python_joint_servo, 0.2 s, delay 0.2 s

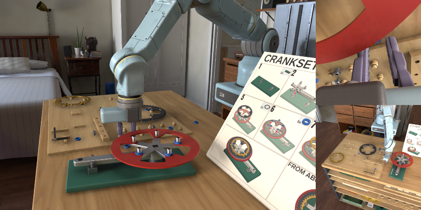R joints -15 61 8 76 -23 51 -72, 648 206 858, 0 1 -100, 100 -10 0, 22. Torso joints 580. Base. Camera 822 866 1156, -34 -89 -29, -93 35 1
arm.servo_j([-0.258, 1.058, 0.137, 1.330, -0.394, 0.882, -1.263])
arm.gripper.move(0.022)
torso.move(0.580)
base.move(0.000, 0.000, 0.000)

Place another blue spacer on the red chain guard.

arm.servo_j([-0.259, 1.089, 0.135, 1.314, -0.392, 0.867, -1.254])
arm.gripper.move(0.010)
